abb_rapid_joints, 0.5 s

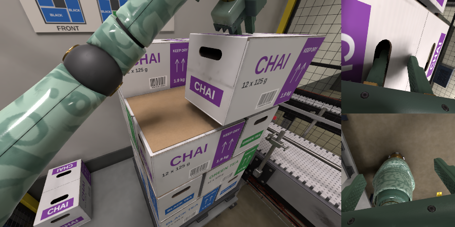R joints 58 141 -40 135 -80 89 -161, 274 -449 689, 0 1 -100, -65 -76 -1, 110. L joints 124 1 -52 64 97 -109 -38, 663 -42 928, 65 -38 -66, 47 -48 74, 32. Torso joints 173. Base. Head 17 33. Camera 232 26 943, 80 25 -55, 29 -96 0
T_ROB_R: MoveAbsJ [57.9,141.1,-39.7,134.5,-79.8,88.5,-160.6], vmax, fine, tool0;
T_ROB_R: g_MoveTo 110.0;
T_ROB_L: MoveAbsJ [123.7,1.5,-52.2,63.8,97.3,-108.7,-38.1], vmax, fine, tool0;
T_ROB_L: g_MoveTo 32.3;
Set_torso [173.1];
Set_base [0.0,0.0,0.0];
Set_head [17.1,33.2];

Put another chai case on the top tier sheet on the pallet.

T_ROB_R: MoveAbsJ [58.3,141.4,-40.0,134.7,-79.8,88.5,-160.8], vmax, fine, tool0;
T_ROB_L: MoveAbsJ [120.3,3.8,-51.9,66.9,93.7,-105.1,-39.6], vmax, fine, tool0;
T_ROB_L: g_MoveTo 28.9;
Set_base [-0.2,-0.2,0.0];
Set_head [17.0,33.1];
